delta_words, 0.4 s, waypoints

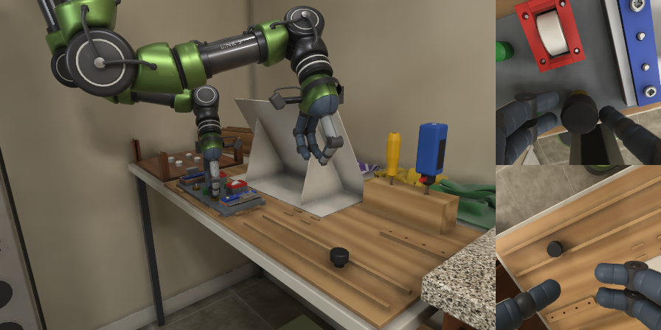R 119 168 586, 0 100 0, -25 0 97, 28, tips 0 -23 130, 12 22 131, -12 22 131. L -107 308 862, -1 100 0, 22 1 -97, 38, tips 0 28 145, 12 -27 146, -12 -27 147. Base. Camera 366, -1 28 96, 100 5 0

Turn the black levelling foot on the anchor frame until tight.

R close 1t500500500i500500500m500500500 L left 1 near 1 ccw 51t500500500i500500500m500500500 B500500500
